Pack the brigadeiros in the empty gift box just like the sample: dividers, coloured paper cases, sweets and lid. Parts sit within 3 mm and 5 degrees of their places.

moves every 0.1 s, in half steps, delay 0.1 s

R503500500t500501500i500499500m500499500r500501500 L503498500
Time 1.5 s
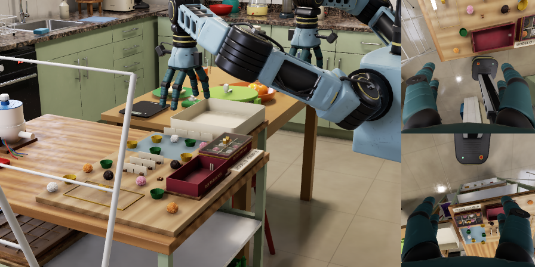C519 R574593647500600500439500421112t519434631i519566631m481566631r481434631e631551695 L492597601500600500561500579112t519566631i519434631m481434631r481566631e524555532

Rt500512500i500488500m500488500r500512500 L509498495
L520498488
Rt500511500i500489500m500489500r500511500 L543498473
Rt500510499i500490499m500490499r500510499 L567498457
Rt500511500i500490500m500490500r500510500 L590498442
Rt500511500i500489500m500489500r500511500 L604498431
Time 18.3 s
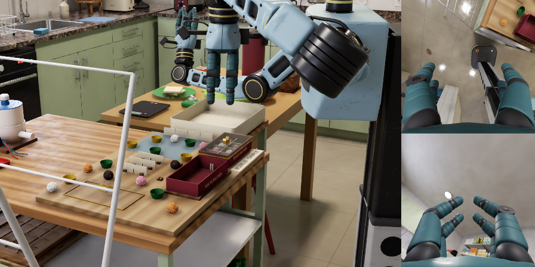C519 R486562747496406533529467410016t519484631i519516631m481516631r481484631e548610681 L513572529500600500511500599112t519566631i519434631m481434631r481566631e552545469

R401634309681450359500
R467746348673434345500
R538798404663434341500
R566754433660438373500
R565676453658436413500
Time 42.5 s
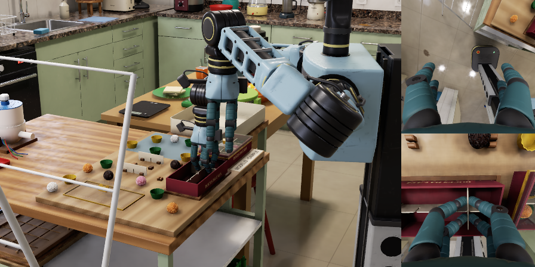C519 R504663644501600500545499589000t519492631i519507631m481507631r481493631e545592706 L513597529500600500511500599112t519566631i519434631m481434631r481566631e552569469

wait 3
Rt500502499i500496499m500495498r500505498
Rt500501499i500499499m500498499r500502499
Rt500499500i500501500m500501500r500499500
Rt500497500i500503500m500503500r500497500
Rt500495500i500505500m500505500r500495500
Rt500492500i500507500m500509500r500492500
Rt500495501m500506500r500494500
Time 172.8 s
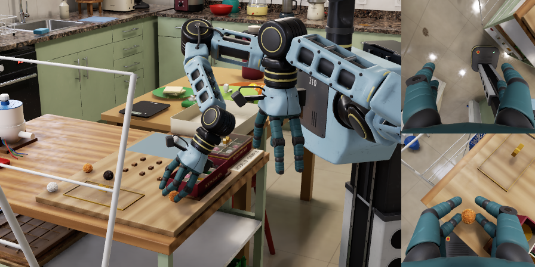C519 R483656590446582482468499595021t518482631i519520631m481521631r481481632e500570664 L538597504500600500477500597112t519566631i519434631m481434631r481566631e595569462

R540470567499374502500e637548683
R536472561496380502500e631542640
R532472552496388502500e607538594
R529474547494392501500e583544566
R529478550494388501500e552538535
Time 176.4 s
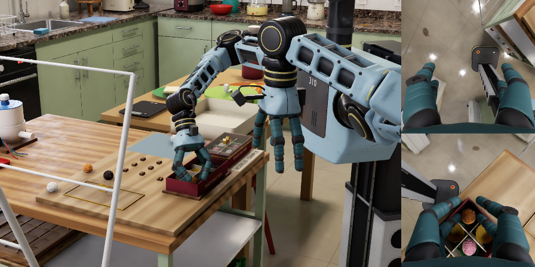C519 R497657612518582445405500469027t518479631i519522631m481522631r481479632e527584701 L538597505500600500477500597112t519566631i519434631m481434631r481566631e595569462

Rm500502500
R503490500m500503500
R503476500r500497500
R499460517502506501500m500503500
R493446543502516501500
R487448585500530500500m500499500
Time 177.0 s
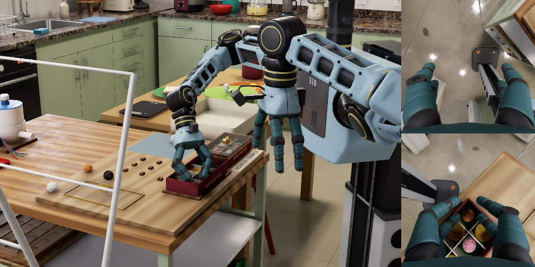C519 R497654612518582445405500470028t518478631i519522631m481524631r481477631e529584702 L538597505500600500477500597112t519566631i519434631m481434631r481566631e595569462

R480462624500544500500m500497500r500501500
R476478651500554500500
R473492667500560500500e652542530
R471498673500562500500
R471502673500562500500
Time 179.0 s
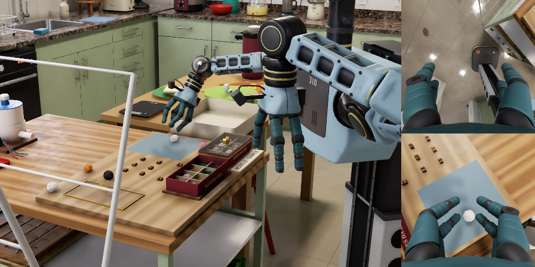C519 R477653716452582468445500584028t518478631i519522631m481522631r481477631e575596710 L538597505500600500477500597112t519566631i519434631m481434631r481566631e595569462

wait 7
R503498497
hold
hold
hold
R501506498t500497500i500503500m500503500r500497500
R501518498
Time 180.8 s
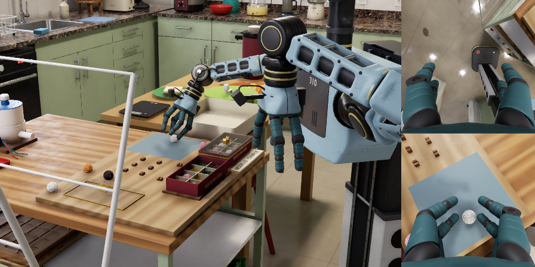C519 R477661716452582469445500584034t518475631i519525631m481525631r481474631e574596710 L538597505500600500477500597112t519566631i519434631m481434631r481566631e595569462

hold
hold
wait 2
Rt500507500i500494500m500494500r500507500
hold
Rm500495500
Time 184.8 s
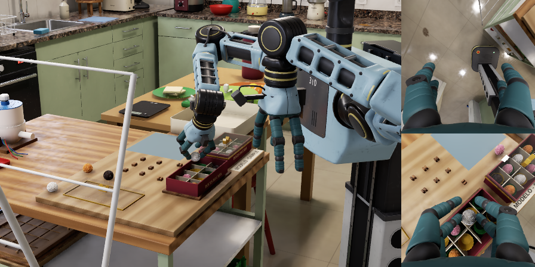C519 R496649643481582554594500534021t518482631i519519631m481521632r481482631e510578685 L538597505500600500477500597112t519566631i519434631m481434631r481566631e595569462

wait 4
R502500501
R500500503
hold
hold
hold
R503506503
R503516503500498500500
R503530503
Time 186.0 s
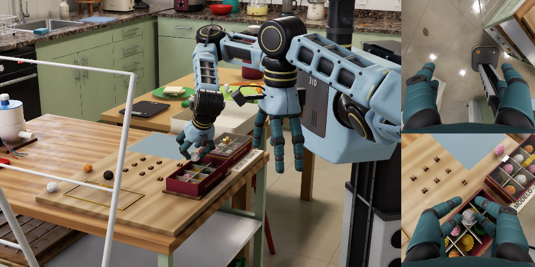C519 R496649643481582554594500534021t518482631i519519631m481521632r481482631e510578685 L538597505500600500477500597112t519566631i519434631m481434631r481566631e595569462

R503538503
R502538501
R503532503
hold
hold
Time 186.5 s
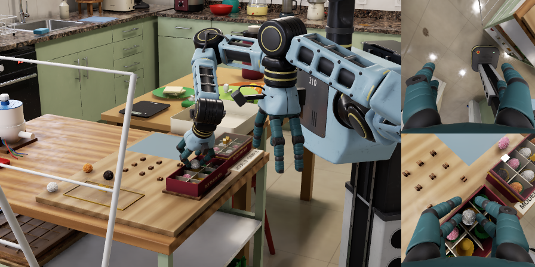C519 R496656643480582554594500535021t518482631i519519631m481521632r481482631e509581684 L538597505500600500477500597112t519566631i519434631m481434631r481566631e595569462

hold
hold
Rm500499500r500500501
R500500500r500500501
Rt500499500i500501500m500501500r500499500
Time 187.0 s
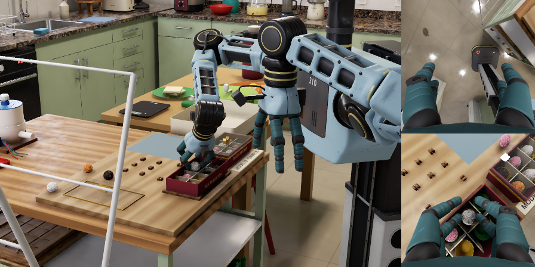C519 R496657643480582554594500535021t518482631i519519631m481522632r481481632e509581684 L538597505500600500477500597112t519566631i519434631m481434631r481566631e595569462

Rt500496500i500504500m500503500r500498499
hold
hold
R503496500i500501500m500499500
R503482500m500498499
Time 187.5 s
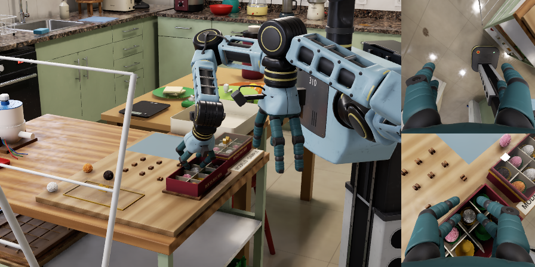C519 R496657643480582554594500535028t518478631i519523631m481524632r481478631e509581684 L538597505500600500477500597112t519566631i519434631m481434631r481566631e595569462

R496464499500498500500
R465450492502486501500
R424446482503472503500
R379456470505456504500e488468477
R349472460506444505500e481472469
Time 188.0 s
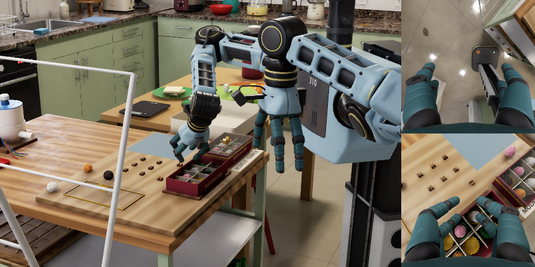C519 R489650641475582552590500543029t518478631i519523631m481522631r481478631e509579684 L538597505500600500477500597112t519566631i519434631m481434631r481566631e595569462

R331486456506436505500e480478465
R322494454508432506500e478484461
R318498456506430508500
R317498455505428509500
R317498455504428511500
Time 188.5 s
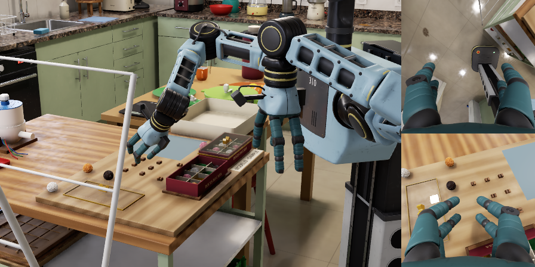C519 R455648632454579541565499576029t518478631i519523631m481522631r481478631e505575677 L538597504500600500477500597112t519566631i519434631m481434631r481566631e595569462

R317498455504428511500
R317498455501428511500e477516455
R315500456501430511500e477524447
R321506459501430511500e472532433
R332512462500434513500
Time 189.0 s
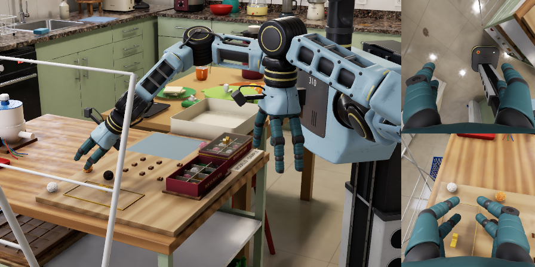C519 R418648623437576516524499597029t518478631i519523631m481522631r481478631e501577668 L538597505500600500477500597112t519566631i519434631m481434631r481566631e595569462

R368520468498448512500
R409526479497464510500
R449520489498480509500
hold
hold
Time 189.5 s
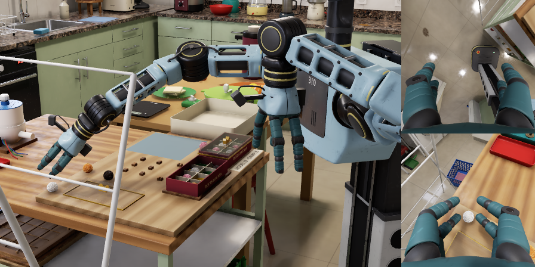C519 R396652617431573497496500600029t518478631i519523631m481522631r481478631e497586655 L538597504500600500477500597112t519566631i519434631m481434631r481566631e595569461

hold
hold
hold
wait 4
R504508501t500497500i500502500m500503500r500497500
R504520501
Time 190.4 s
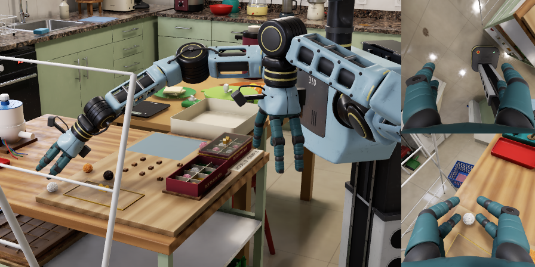C519 R395653617430572496495500600029t518478631i519523631m481522631r481478631e497587655 L538597504500600500477500597112t519566631i519434631m481434631r481566631e595569461

R504538501r500497500
R504552501
R504550501
R504542501
R503524503500498500500
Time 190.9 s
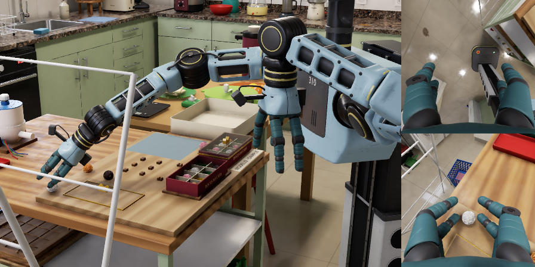C519 R396660617431572496495500600034t518475631i519525631m481525631r481475631e497591652 L538597504500600500477500597112t519566631i519434631m481434631r481566631e595569461

hold
hold
R504500501
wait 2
Rt500507500i500495500m500494500r500507500
hold
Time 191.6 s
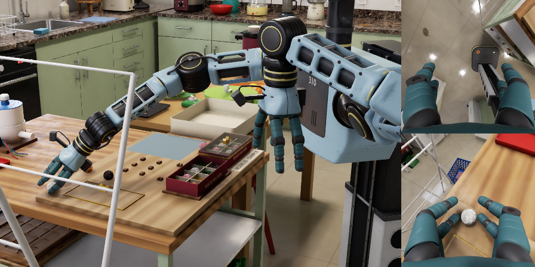C519 R396663617431572496494500600034t518475631i519525631m481525631r481475631e497593652 L538597504500600500477500597112t519566631i519434631m481434631r481566631e595569461

Rm500495500
hold
Rm500496500r500505500
Rm500495500r500506500
Rm500493499r500508499
Rm500492498r500509498
Rm500491497r500510496
Rm500490496
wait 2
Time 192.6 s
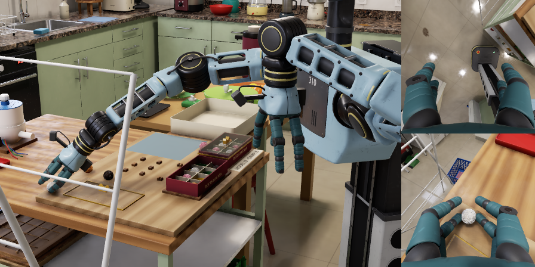C519 R396663617431572496494500600022t518482631i519520631m481521632r481481632e497593652 L538597504500600500477500597112t519566631i519434631m481434631r481566631e595569461

R504480501
R512464502500496500500
R549450507501476498500
R599450512500452497500
R645456516501428496500
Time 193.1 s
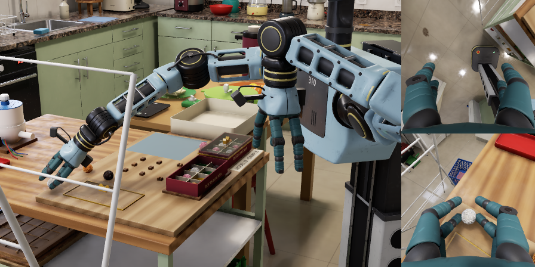C519 R397659617431572494491500600022t518482631i519520631m481521631r481481631e497589656 L538597504500600500477500597112t519566631i519434631m481434631r481566631e595569461

R676466516499414494500
R690472515499406494500
R696478511501404496500
R695478509501402496500
R694478507501400496500
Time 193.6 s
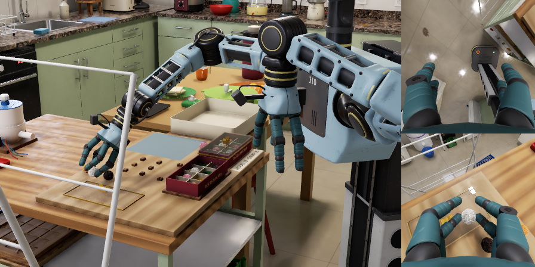C519 R429653620445574461441499581022t518482631i519520631m481521631r481481631e512580687 L538597505500600500477500597112t519566631i519434631m481434631r481566631e595569461

R694478507501400496500
R694478507501398496500
R694476507500398497500
R691478508501398498500
R688482508501402498500
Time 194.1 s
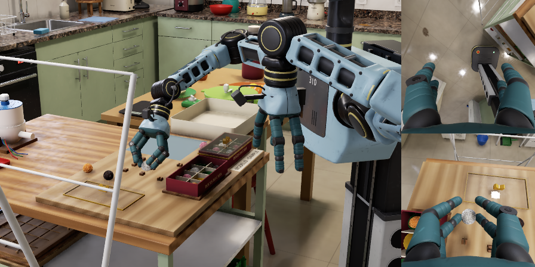C519 R467649621481577439404499528022t518482631i519520631m481521631r481481631e532584704 L538597505500600500477500597112t519566631i519434631m481434631r481566631e595569461

R678490507503406497500
R645502506503424497500
R606512504501444498500
R561512504501466498500
R532508503
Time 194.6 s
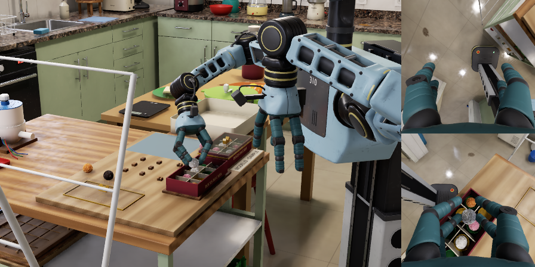C519 R499648622516578439404499473022t518482631i519520631m481521631r481481631e542586708 L538597505500600500477500597112t519566631i519434631m481434631r481566631e595569462

hold
hold
hold
R503500500
hold
hold
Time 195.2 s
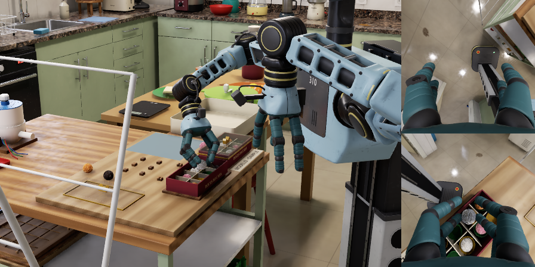C519 R503649623522578441406500465022t518482631i519520631m481521631r481481631e542586708 L538597505500600500477500597112t519566631i519434631m481434631r481566631e595569462

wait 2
R503506500
R503514500
R503528500
R503538500
R503538500
R503532500
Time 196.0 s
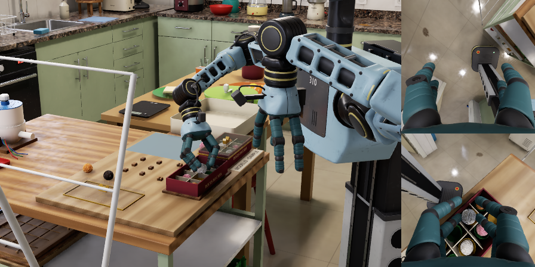C519 R503653622522578441406500465022t518482631i519520631m481521631r481481631e541587708 L538597505500600500477500597112t519566631i519434631m481434631r481566631e595569462

R502520501
R502510501
hold
hold
hold
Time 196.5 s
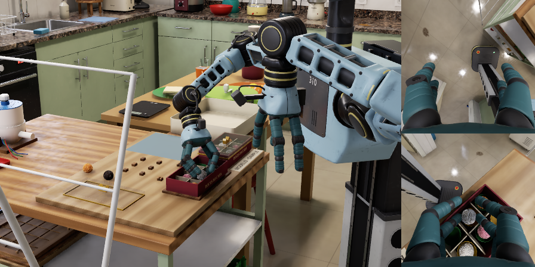C519 R503657622522578441406500465022t518482631i519520631m481521631r481481631e540587707 L538597505500600500477500597112t519566631i519434631m481434631r481566631e595569462

Rm500499500r500501500
Rm500499500r500501500
Rt500499500i500501500m500501500r500499500
Rt500496500i500504500m500503500r500497500
Ri500503500
hold
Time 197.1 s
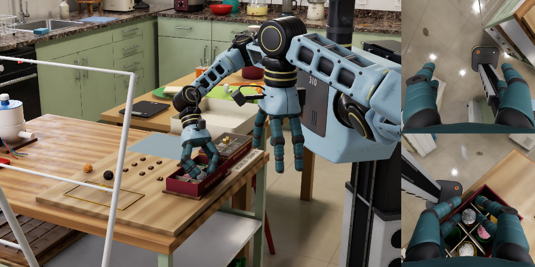C519 R503657622522578441406500465025t518480631i519522631m481523631r481479632e540587707 L538597505500600500477500597112t519566631i519434631m481434631r481566631e595569462

R503496500m500499500
R503482500
R502464507500504500500r500498500
R501450540503518500500e567506519
R502444582504536501500e620520527
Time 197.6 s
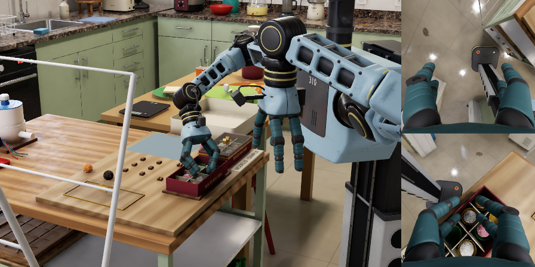C519 R503654623521578441406500466028t518478631i519523631m481523631r481477632e541587708 L538597505500600500477500597112t519566631i519434631m481434631r481566631e595569462

R502458629507556501500r500500499
R504476659510574500500
R505492676513594497500
R504500680515614497500r500501500e693512468
R505504670518628494500e669498456
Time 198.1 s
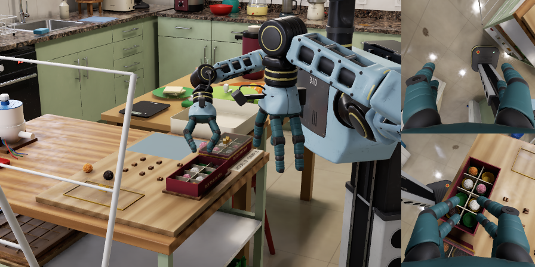C519 R502648650494581442401500510028t518478631i519523631m481523631r481477631e571591711 L538597505500600500477500597112t519566631i519434631m481434631r481566631e595569462

R503504656519636490500e639484454
R505502639517640486500e600478458
R503502625516642484500e565474468
R501502615511642483500e535472482
R498504610508642484500e507482498 Le497504500
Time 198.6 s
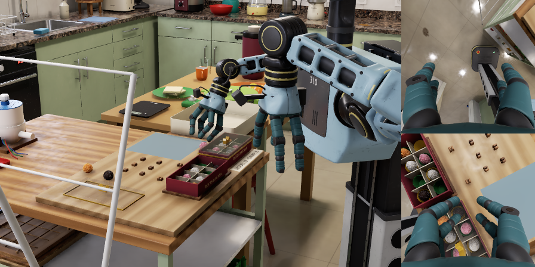C519 R502649679461589475448501585029t518478631i519523631m481522631r481478631e597589704 L538597505500600500477500597112t519566631i519434631m481434631r481566631e595569462

R496508606506640484500e480492509
R494514599503632484500e466502519
R495524579500608487500e459504521
R497528557500578490500e463504519
R500522534502548494500e477504512
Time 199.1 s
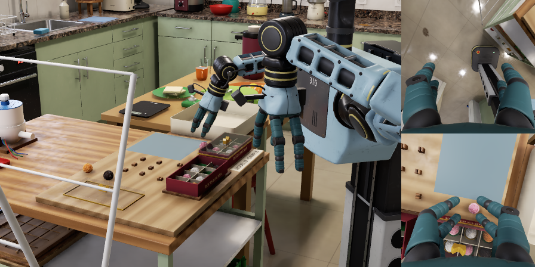C519 R501652698466593510531501595029t518478631i519523631m481522631r481478631e595588705 L538597505500600500477500597112t519566631i519434631m481434631r481566631e595569461

R502514517e486502507
hold
hold
hold
hold
hold
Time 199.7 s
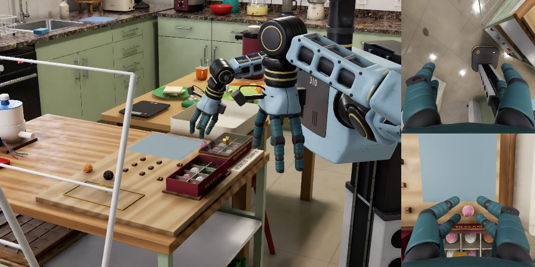C519 R501654702470594516545500589029t518478631i519523631m481522631r481478631e592588706 L538597505500600500477500597112t519566631i519434631m481434631r481566631e595569461

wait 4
R501498498
hold
hold
R501500498
R501500498
hold
hold
R501508498t500497500i500502500m500503500r500497500
R500520500
R500538500
R499550502
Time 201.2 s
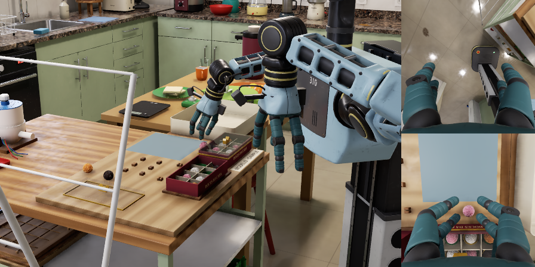C519 R501655701470594516545499589032t518476631i519524631m481524631r481476631e591588707 L538597505500600500477500597112t519566631i519434631m481434631r481566631e595569461

R500550500
R500542500e486508504
hold
R502512501
hold
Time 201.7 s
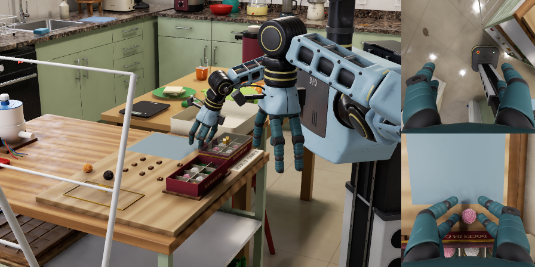C519 R500664701470594516545499589033t518475631i519525631m481525631r481475631e588588708 L538597505500600500477500597112t519566631i519434631m481434631r481566631e595569461

hold
hold
Rt500507500i500495500m500494500r500507500
hold
hold
hold
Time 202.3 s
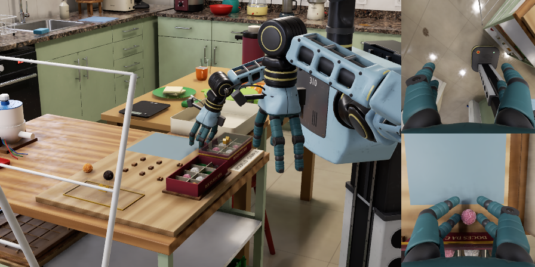C519 R501664702470594516545500589026t518480631i519522631m481522631r481479631e588589708 L538597505500600500477500597112t519566631i519434631m481434631r481566631e595569462

Rm500496499r500504500
Rm500495498r500506499
Rm500494498r500508499
Rm500493497r500509498
Rm500492497r500509497
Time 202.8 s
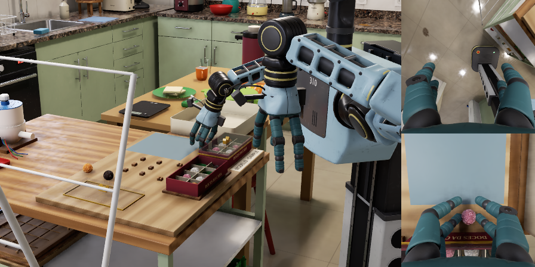C519 R501664702470594516545500589022t518482631i519520631m481521631r481481632e588589708 L538597505500600500477500597112t519566631i519434631m481434631r481566631e595569461

Rm500491497r500509496
hold
hold
R501484498
R499468494500504500500
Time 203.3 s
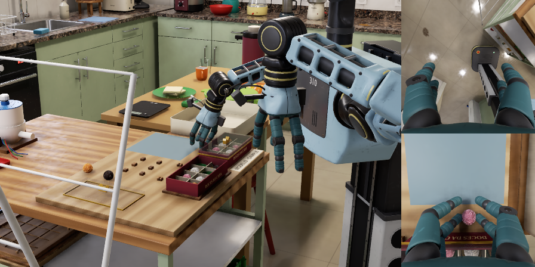C519 R501664702470594516545500589022t518482631i519520631m481520631r481482631e588589708 L538597505500600500477500597112t519566631i519434631m481434631r481566631e595569461

R498446475500526503500
R494436451502554504500e470512509
R490440424503586505500e424520520
R485450405506608505500
R486464395509622505500
